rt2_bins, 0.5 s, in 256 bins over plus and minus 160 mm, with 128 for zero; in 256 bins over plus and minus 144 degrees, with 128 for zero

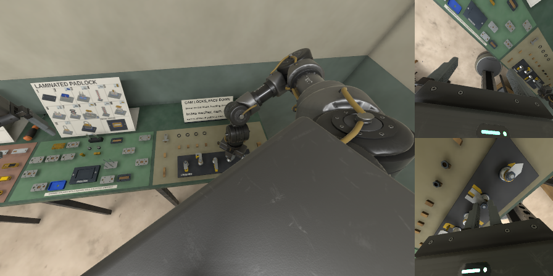R 306 -324 56, 0 0 -100, -92 -38 0, 19. L 549 228 406, 0 0 -100, 0 -100 0, 110. Head -36 58. Camera 107 -41 745, 43 -31 -85, -58 -81 0

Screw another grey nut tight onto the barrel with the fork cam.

0 128 128 128 128 128 184 210 128 128 128 128 128 128 0 128 128
